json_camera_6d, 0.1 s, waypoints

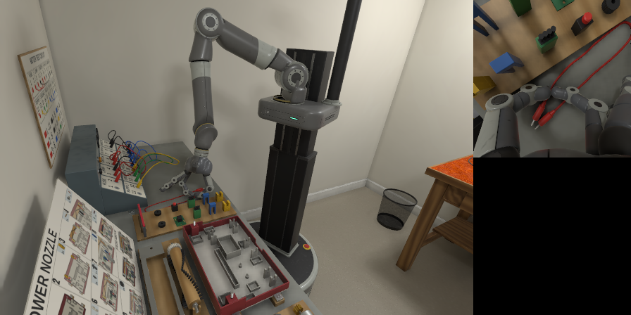R -180 164 1045, -19 98 10, -98 -19 7, 0, tips 0 -15 157, 30 125 157, 0 8 161, -30 125 157. Base. Camera 609, 6 -90 -43
{"arm": {"position": [-0.180, 0.164, 1.045], "rotation": [-0.089, 0.085, -0.992, -0.978, -0.194, 0.071], "gripper": 0.000, "thumb": [0.000, -0.015, 0.157], "index": [0.030, 0.125, 0.157], "middle": [0.000, 0.008, 0.161], "ring": [-0.030, 0.125, 0.157]}, "base": [0.000, 0.000, 0.000]}

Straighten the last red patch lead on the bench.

{"arm": {"position": [-0.182, 0.165, 1.047], "rotation": [-0.089, 0.085, -0.992, -0.978, -0.196, 0.071], "gripper": 0.000, "thumb": [0.000, -0.010, 0.158], "index": [0.030, 0.124, 0.157], "middle": [0.000, 0.004, 0.161], "ring": [-0.030, 0.125, 0.156]}, "base": [0.000, 0.000, 0.000]}
